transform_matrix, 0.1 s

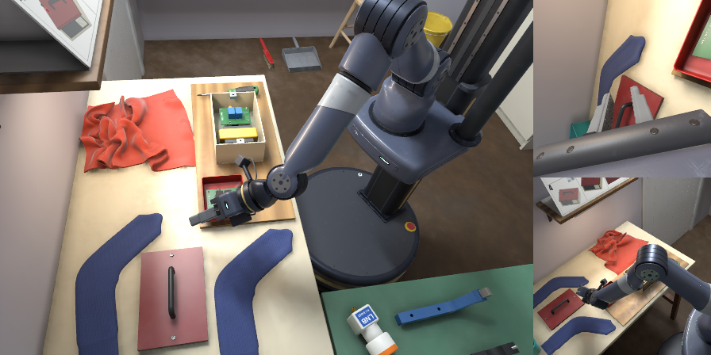R 703 18 123, 72 -38 -59, -69 -25 -68, 28. Base. Camera 857 418 843, -38 -47 -80, -83 55 8
matrix: -0.105 -0.690 0.716 0.703 -0.891 -0.255 -0.376 0.018 0.442 -0.677 -0.588 0.123; gripper: 0.028
base: 0.000 0.000 0.000

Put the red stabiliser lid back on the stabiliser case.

matrix: -0.235 -0.690 0.685 0.737 -0.927 -0.053 -0.371 0.055 0.292 -0.722 -0.627 0.106
